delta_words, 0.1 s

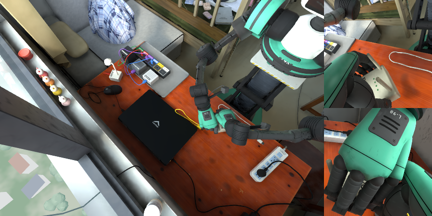R 227 773 246, 33 94 0, 13 -4 -99, 3, tips 16 35 106, 18 60 109, 6 45 62, -10 43 56, -22 42 51. L 283 755 256, 13 99 1, 12 -1 -99, 63, tips 16 -8 124, 20 -86 125, 4 -86 125, -12 -85 122, -27 -84 109. Base. Camera 878, -3 91 41, 100 3 0

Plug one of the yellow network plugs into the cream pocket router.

R right 1 tipaway 0 close 3t506526480i508468473m500500500r500500500l500500500 L left 1 up 1 away 1 tipaway 0 close 15t501441477i500536492m501518496r501509499l500504501 B500500500
